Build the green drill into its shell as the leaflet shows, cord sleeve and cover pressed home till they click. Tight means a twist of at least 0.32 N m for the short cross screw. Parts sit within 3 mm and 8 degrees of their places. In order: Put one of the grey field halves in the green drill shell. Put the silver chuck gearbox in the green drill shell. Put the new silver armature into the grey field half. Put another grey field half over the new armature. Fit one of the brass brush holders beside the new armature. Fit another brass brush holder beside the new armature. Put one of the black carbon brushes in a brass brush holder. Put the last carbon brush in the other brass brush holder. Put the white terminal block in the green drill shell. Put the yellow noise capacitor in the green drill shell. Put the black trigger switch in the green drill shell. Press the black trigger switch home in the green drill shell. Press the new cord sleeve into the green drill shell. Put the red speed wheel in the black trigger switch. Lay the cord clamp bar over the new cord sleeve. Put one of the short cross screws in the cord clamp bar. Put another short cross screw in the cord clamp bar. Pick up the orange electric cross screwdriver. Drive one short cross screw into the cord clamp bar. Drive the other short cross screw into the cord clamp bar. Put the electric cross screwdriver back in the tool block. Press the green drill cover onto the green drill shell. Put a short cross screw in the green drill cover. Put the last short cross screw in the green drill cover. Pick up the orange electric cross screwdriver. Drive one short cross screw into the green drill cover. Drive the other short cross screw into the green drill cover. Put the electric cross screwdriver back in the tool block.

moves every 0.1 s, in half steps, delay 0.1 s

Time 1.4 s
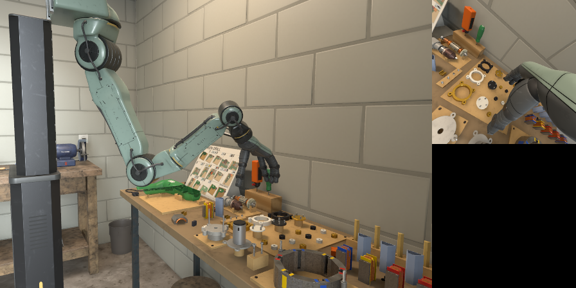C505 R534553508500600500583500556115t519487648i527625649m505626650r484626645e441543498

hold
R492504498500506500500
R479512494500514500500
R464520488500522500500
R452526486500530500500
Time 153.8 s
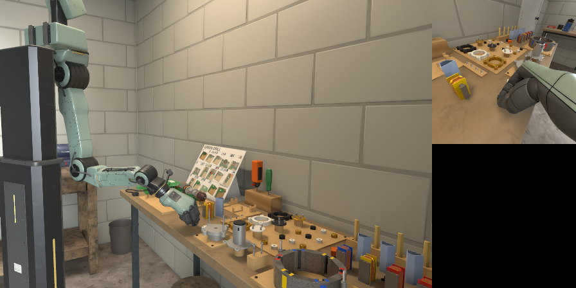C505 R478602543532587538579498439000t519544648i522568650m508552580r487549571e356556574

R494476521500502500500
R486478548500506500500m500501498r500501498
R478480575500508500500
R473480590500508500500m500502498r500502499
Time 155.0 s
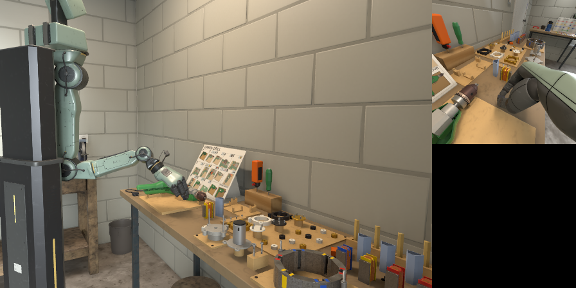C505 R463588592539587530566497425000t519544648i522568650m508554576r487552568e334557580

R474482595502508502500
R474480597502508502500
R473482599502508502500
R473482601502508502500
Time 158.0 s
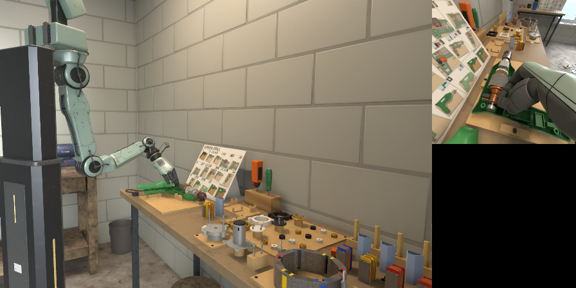C505 R446588653538587533547512413000t519544648i522568650m508554576r487552568e352556595

R500500498
R500500498498500500500
R500500500493500496500
R497500505488500491500
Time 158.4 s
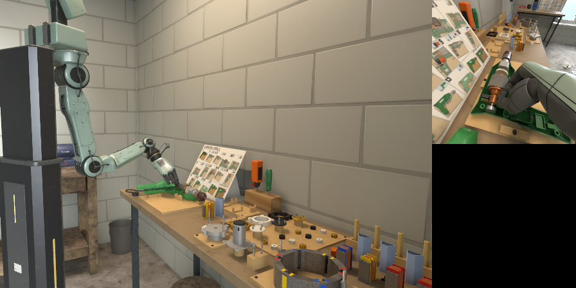C505 R446588652538587531547511413000t519544648i522568650m508554576r487552568e352556595

R494502507484500488500
R497504505484500490500
R497502504491502494500
R497502504
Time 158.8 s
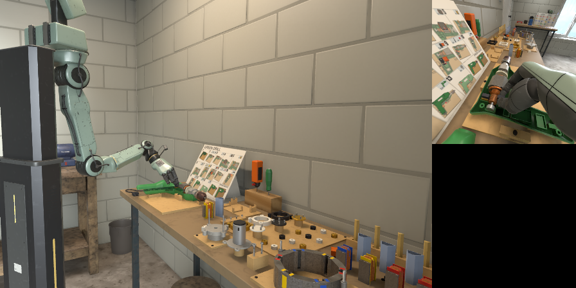C505 R445589653545587522547498412000t519544648i522568650m508554576r487552568e352556596

R500502502500500500500
hold
hold
R500506500
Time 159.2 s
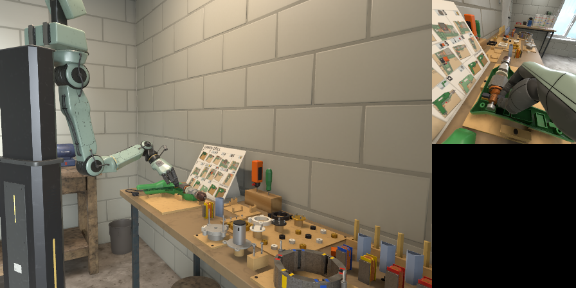C505 R445589653545587521547497412000t519544648i522568650m508554576r487552568e353556597

R500510500
R500508500
hold
hold
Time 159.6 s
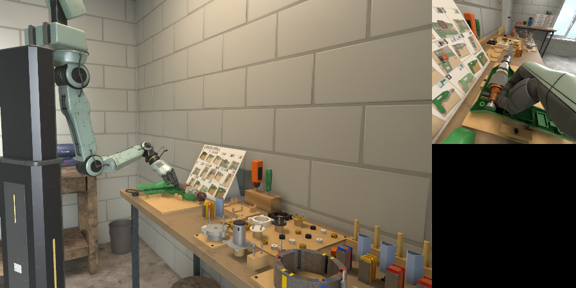C505 R445590653545587521547497412000t519544648i522568650m508554576r487552568e352556597

Rt501507498i501493498
Rt500502499i500498499
Rt500499500i500501500
hold
hold
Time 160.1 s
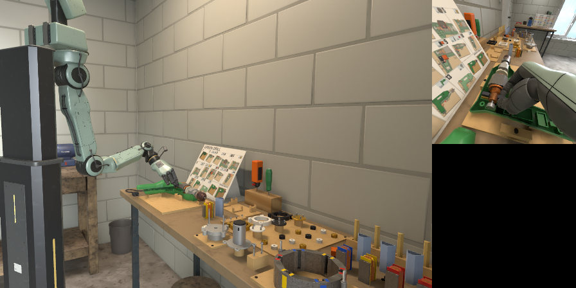C505 R445590653545587521547497412000t519543648i522569650m508554576r487552568e352556597

hold
R498500502t500498500i499502500
Rt500496500i499504500
hold
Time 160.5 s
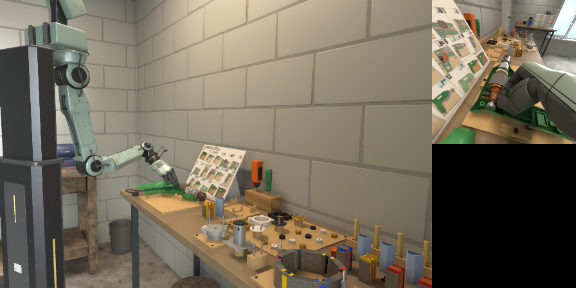C505 R445590654545587521547497412002t519542648i521570650m508554576r487552568e352556597

R498500500t501499500m500499502r500499502
R496498497t501500500i500501500m500500502r500498506
R495496497m500499508r500499506
R495496497t500499500m500499505r500499507
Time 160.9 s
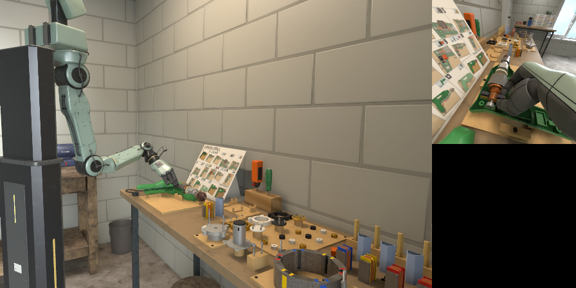C505 R444590653545587521547497412005t520539648i521574650m509554577r487550572e352556597

Rm499499509r500499506
Rr500498505
Rm500500506
hold
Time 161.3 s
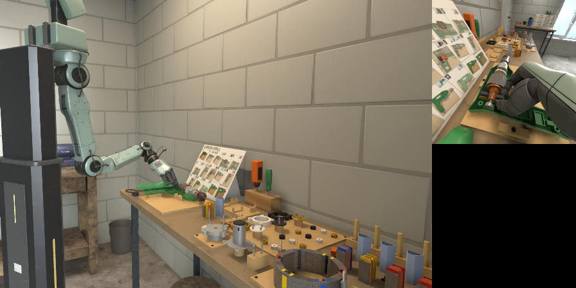C505 R444590653545587521547497412005t520538648i521574650m508552587r487549579e352556596

Rm500500502
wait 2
R500482500
R501464496t500497501i500503500
R509454477497496505500t500494501i499506500
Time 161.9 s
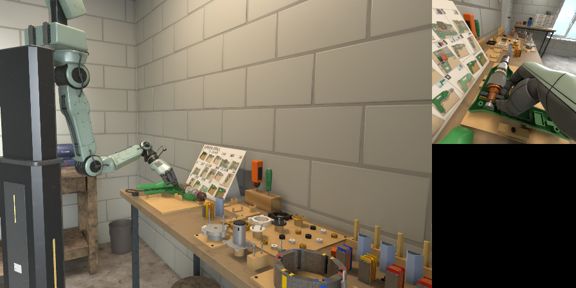C505 R444588653545587521547497412005t520539648i521574650m508552590r487548579e352556596

R520452453494494511500
R532458427490492516500
R539464410488492518500
R542470405486490519500
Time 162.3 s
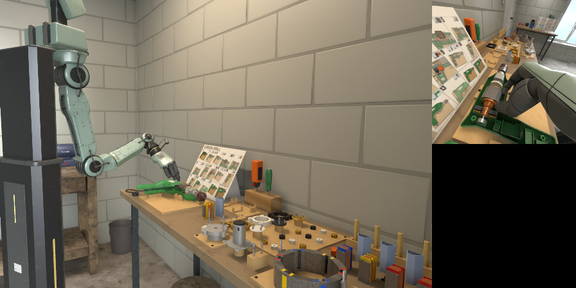C505 R448579643537591519551497414014t519533649i520579650m508552590r487548579e353556595

R542476405486490519500
R543484403486490519500
R543492401484490519500
R543502401482490519500
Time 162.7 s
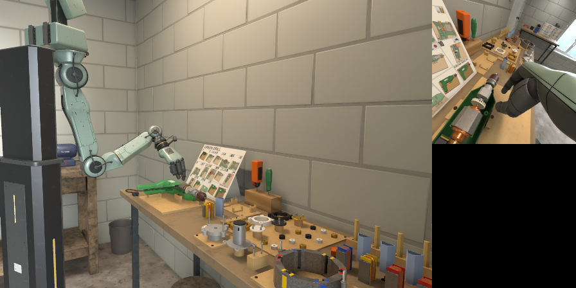C505 R456574621521597513558498419014t519533649i520579650m508552590r487548579e358555593

R543510403482490519500
R541514402482490519500
R543514403482490517500
R542516405482490517500
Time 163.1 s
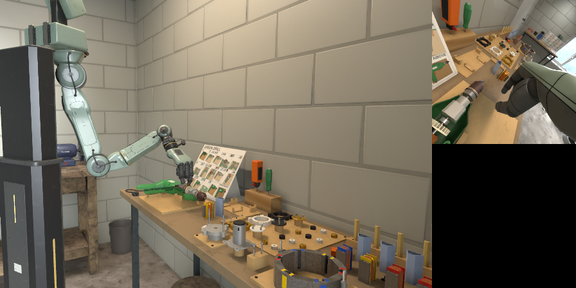C505 R465575599505600501565498424014t519533649i520579650m508552590r487548579e365554590

R542516405482490517500
R542516405480490516500
R543516403480488516500
R542516405480488516500
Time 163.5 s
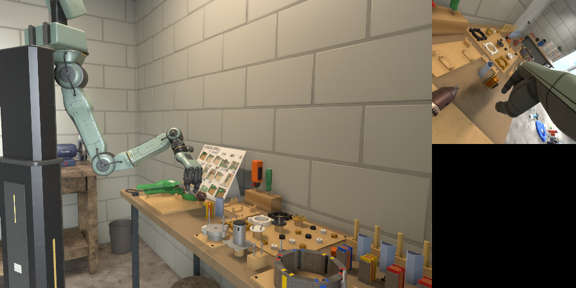C505 R474578577492599488572498430014t519533649i520579650m508552590r487548579e374552587

R540516404481490514500
R542516405479490514500
R542518405479488514500
R542518409479488512500
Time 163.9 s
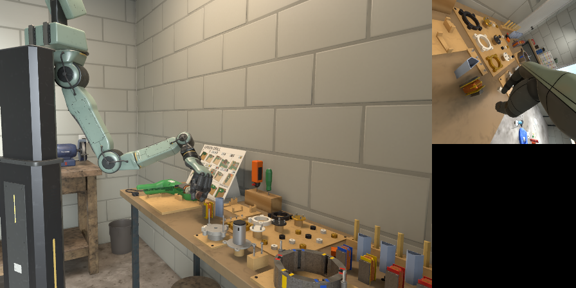C505 R483582554481594473577498437014t519533649i520579650m508552590r487548579e384548583

R538516414481490512500
R528512434484492509500
R519508459489494504500
R510504484
